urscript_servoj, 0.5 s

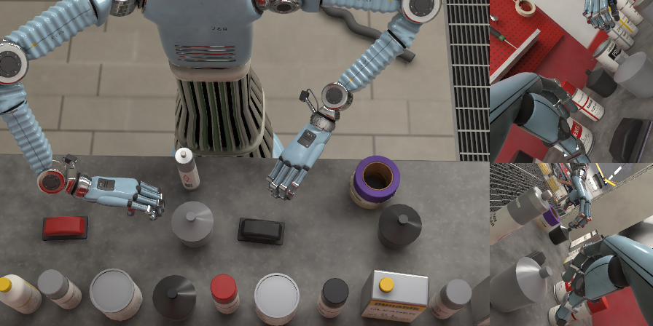R joints 86 69 -125 92 -158 -42 -155, 469 -151 204, 34 19 -92, -10 98 17, 46, tips 16 58 127, 25 120 127, 7 121 128, -11 121 122, -28 123 106. L joints -3 89 -38 133 -26 -17 81, 379 215 196, 30 1 -95, -74 63 -23, 78, tips 16 -42 127, 25 -136 127, 7 -137 127, -11 -137 122, -27 -140 106. Torso joints 621. Camera 1024 172 1937, -37 -4 -93, -3 100 -3
servoj([1.4992, 1.2011, -2.1767, 1.6035, -2.7642, -0.7391, -2.6989]) # right
rq_move(147) # right
set_thumb([0.016, 0.058, 0.127]) # right
set_index([0.025, 0.120, 0.127]) # right
set_middle([0.007, 0.121, 0.128]) # right
set_ring([-0.011, 0.121, 0.122]) # right
set_little([-0.028, 0.123, 0.106]) # right
servoj([-0.0484, 1.5514, -0.6597, 2.3283, -0.4549, -0.2944, 1.4090]) # left
rq_move(71) # left
set_thumb([0.016, -0.042, 0.127]) # left
set_index([0.025, -0.136, 0.127]) # left
set_middle([0.007, -0.137, 0.127]) # left
set_ring([-0.011, -0.137, 0.122]) # left
set_little([-0.027, -0.140, 0.106]) # left
set_torso([0.621])

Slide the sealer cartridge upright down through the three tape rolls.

servoj([1.4902, 1.1965, -2.1735, 1.5965, -2.7618, -0.7425, -2.7040]) # right
rq_move(146) # right
set_thumb([0.016, 0.058, 0.128]) # right
servoj([0.7090, 1.4543, -1.2662, 2.3498, -0.1155, -0.2467, 1.1241]) # left
set_index([0.025, -0.137, 0.127]) # left
set_torso([0.623])
